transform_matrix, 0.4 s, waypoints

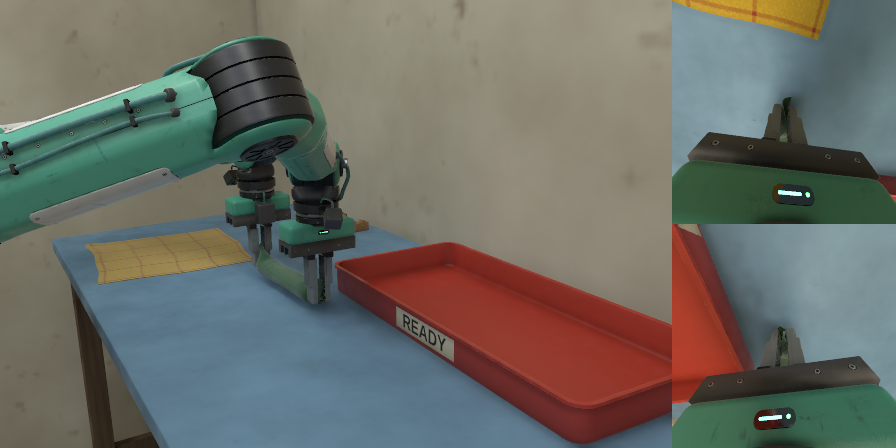R 625 -137 33, -1 0 -100, -100 4 1, 11. L 624 89 34, 0 0 -100, 100 -4 0, 10. Base. Camera 168 -1017 397, 47 85 -25, 87 -50 -3
right matrix: -0.037 -0.999 -0.008 0.625 -0.999 0.037 -0.002 -0.137 0.003 0.008 -1.000 0.033; gripper: 0.011
left matrix: 0.036 0.999 0.002 0.624 0.999 -0.036 0.004 0.089 0.004 0.001 -1.000 0.034; gripper: 0.010
base: 0.000 0.000 0.000

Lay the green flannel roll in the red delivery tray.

right matrix: -0.045 -0.999 0.013 0.640 -0.999 0.045 0.000 -0.160 -0.001 -0.013 -1.000 0.107; gripper: 0.008
left matrix: 0.035 0.999 0.019 0.641 0.999 -0.035 0.007 0.066 0.008 0.019 -1.000 0.107; gripper: 0.008
